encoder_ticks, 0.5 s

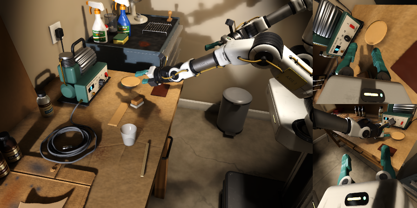R joints 2 -14 3 143 -72 -44 -134, 427 -45 1105, 68 67 -29, 72 -69 10, 72. L joints -1 48 14 79 -16 -11 122, 715 32 982, 86 -29 -42, -50 -34 -80, 35. Torso joints 610. Camera 449 905 1500, 18 -79 -59, -97 -24 2
2075,1885,2087,3672,1225,1547,520,72,2033,2592,2203,2944,1861,1926,3441,35,610

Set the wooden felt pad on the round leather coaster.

2075,1885,2087,3672,1226,1547,520,72,2229,2593,2392,3036,1845,1887,3555,49,610
